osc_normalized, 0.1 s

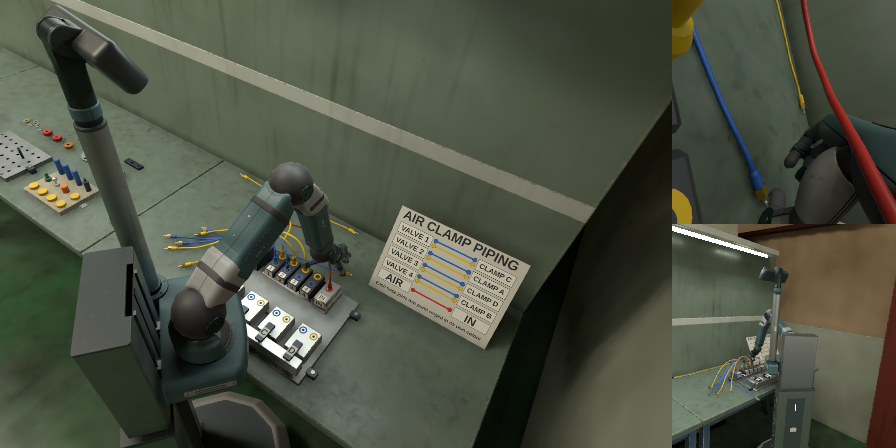R 532 294 33, 39 -20 -90, 45 89 0, 16, tips 17 25 106, 17 69 107, 6 43 74. Base. Camera 118 -563 1156, 27 66 -70, 95 -30 9

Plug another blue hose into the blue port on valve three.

[0.002, -0.001, -0.043, -0.002, -0.008, 0.008, 0.67, 0.000, 0.000, 0.000, 0.000, 0.000, 0.000, 0.000, 0.000, 0.000, 0.000, 0.000, 0.000]
